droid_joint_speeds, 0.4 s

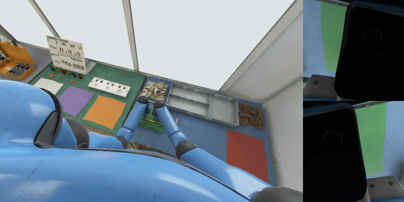R joints -38 20 61 0 -81 -50, 449 75 14, 0 0 -100, 100 -3 0, 0. L joints -4 3 84 0 -87 -87, 451 188 15, 0 0 -100, -100 3 0, 0. Torso joints 806. Base. Camera 95 20 896, 49 15 -86, 29 -96 0

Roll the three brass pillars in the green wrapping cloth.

[0.00, 0.00, -0.01, 0.00, 0.01, 0.00, 1.00, 0.00, 0.00, -0.02, 0.00, 0.01, 0.00, 1.00, 0.000, 0.000, 0.000, 0.000]
